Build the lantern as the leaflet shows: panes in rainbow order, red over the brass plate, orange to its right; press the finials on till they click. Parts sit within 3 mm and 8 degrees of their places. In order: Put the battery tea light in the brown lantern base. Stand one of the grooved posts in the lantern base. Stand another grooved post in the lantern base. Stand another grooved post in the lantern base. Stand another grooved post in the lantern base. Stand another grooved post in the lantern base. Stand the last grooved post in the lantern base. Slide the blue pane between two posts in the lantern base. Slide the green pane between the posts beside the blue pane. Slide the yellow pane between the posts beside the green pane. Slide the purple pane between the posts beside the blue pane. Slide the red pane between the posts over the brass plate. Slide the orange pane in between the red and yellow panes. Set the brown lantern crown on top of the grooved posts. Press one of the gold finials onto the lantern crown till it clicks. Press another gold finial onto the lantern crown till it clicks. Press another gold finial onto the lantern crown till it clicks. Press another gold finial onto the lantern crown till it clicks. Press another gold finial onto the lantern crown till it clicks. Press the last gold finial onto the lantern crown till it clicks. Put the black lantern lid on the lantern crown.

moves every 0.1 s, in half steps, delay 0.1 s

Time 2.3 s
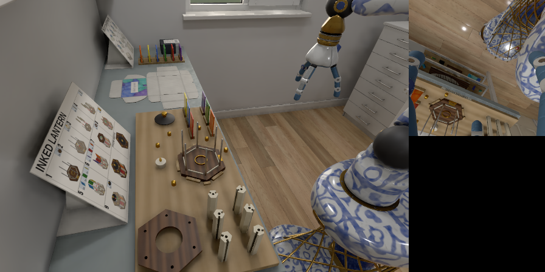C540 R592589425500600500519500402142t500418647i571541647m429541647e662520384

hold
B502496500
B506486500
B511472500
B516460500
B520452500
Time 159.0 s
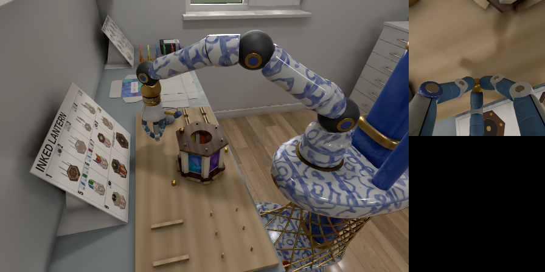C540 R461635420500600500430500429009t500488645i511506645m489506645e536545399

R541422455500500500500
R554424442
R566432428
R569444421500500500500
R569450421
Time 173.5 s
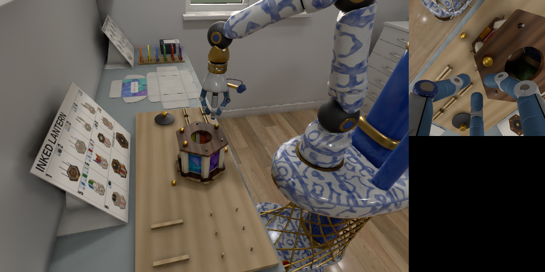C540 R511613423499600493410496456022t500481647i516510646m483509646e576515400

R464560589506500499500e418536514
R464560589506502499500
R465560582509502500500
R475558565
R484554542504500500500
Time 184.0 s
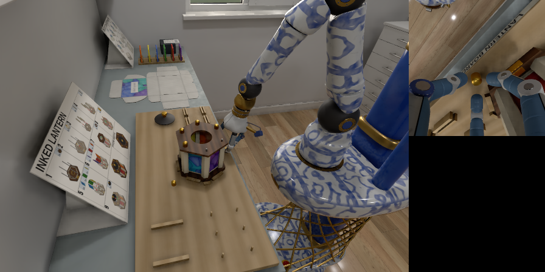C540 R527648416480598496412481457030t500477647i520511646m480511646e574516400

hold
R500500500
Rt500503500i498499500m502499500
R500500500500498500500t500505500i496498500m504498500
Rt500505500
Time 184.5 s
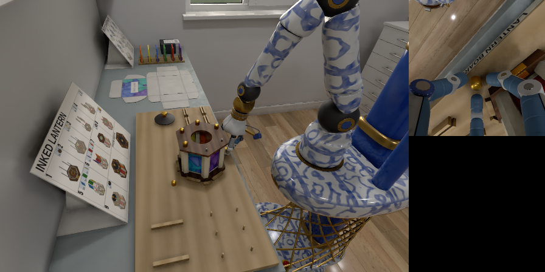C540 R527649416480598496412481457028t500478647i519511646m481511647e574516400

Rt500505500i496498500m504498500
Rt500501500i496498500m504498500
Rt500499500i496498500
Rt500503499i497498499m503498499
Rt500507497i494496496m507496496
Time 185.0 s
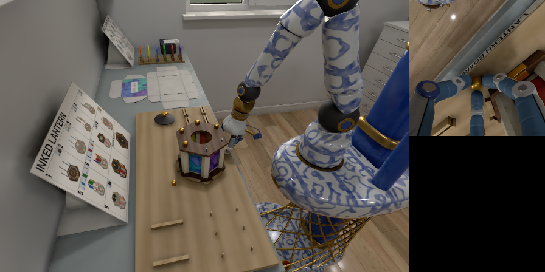C540 R527649416480598496412481456016t500482647i514508646m487508647e574516400

Rt500509496i492495495m508495495
Rt500507497
Ri494496497
R498500510
R497500521
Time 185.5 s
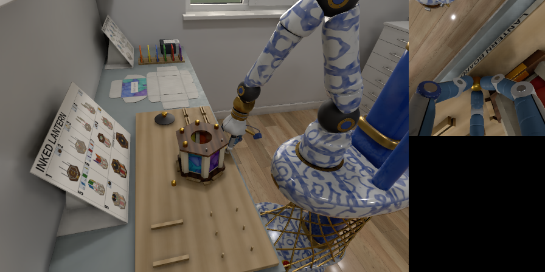C540 R527649416480598496412481456011t500486646i512507645m489507645e573516401

R495498527
R495498527
R495500527
R495500527e489504505
R496500524e490504502
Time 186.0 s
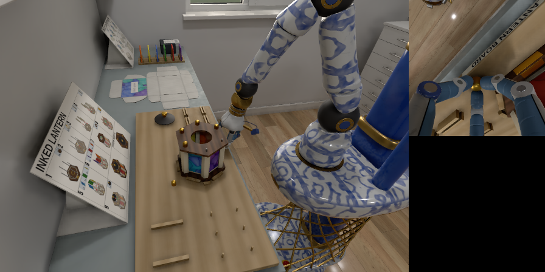C540 R526649423480598496412481456011t500486646i512507645m489507645e571517403

R495500522t500505498i496497498m505497498
R498500514t500502499i498499499m502499499
Rt500499500i501500500m499500500
R500498500i501501500m499501500
Rt500498500i502501500m498501500
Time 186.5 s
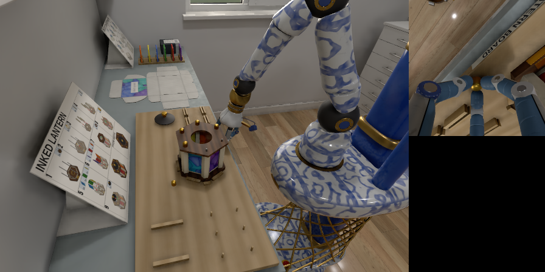C540 R525649427480598496412481456014t500484646i513508645m487507646e570518404

Rt500498500i502501500
Rt500497500i502501500m498501500
Rt500497500i503501500m497501500
Ri503501501m497502501
Rt500498501
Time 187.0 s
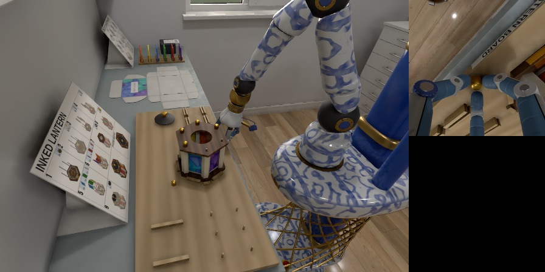C540 R525649427480598496412481456021t500481646i516509645m484509646e570518404

R500500500499500498500i502501501m498501501
R497500499501500488500
R496500500503500479500
R495502498505500473500
R497502499505500473500
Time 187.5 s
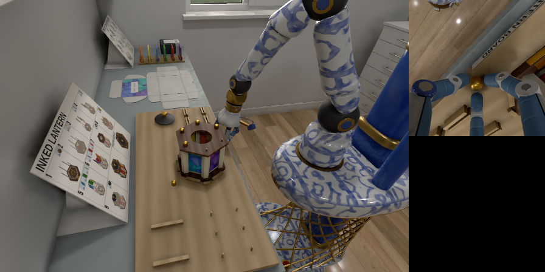C540 R525649427491600497411490456025t500479647i518510646m482510647e565520398

R498500501504500485500
R498498501502500495500
hold
R500500500
Rt500504500i498499501m503499500
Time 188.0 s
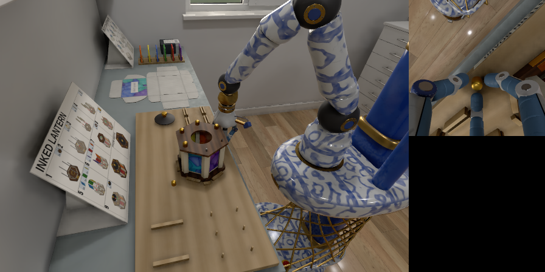C540 R525649427501600499410500456025t500479647i518510646m482510647e562522395

R502502499500502500500t500506500i494496501m504498500
Rt500506500i496498500m505497500
Rt500506500i494497500m505497500
R500500500t500505500i495497500m505497500
Rt500505497i493496496m506496496
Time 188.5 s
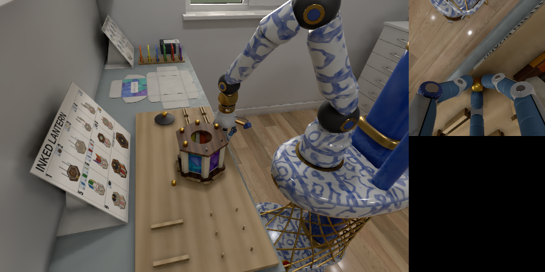C540 R525649427501600500410500457013t500486647i513508647m487508647e562522395

Rt500514492i482489488m518490488
Rt500518488i477487482m523487483
Rt500516491i480488486m520489487
R500496500t500517490i478488485m522488485
R500482500t500519489i477486483m524486483
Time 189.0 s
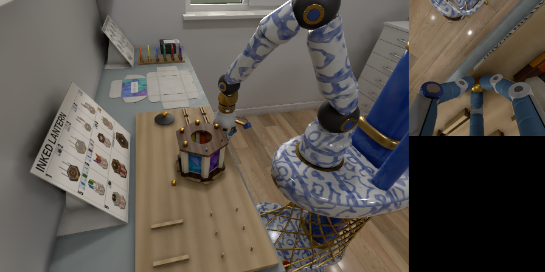C540 R525649427501600500410500457009t500488646i511506646m488507646e562522395

R500462500i476486482m525486482
R500442500
R499426498t500519488
R498420492
R499420483
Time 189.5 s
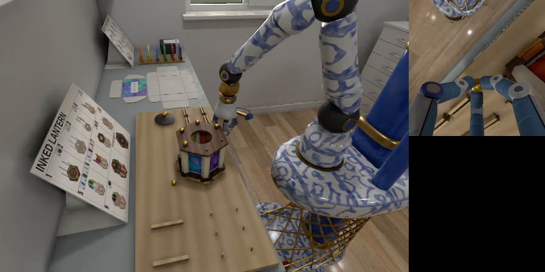C540 R525635426500600499410500457009t500488646i511506646m488507646e575515395

R495424471
R493426457t500520488i475485480m526485480
R488428435
R485434416
R484444408i474485480
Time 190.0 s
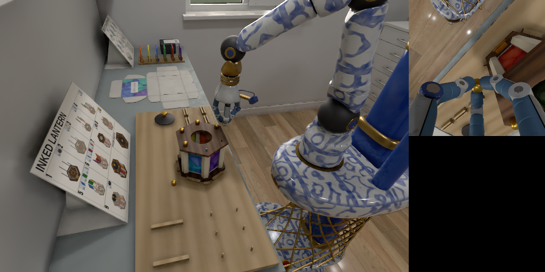C540 R522615415500600500410500457009t500488645i511506646m488507646e591511397

R485456410
R489478424499500498500
R491500442
R494518468
R498528486
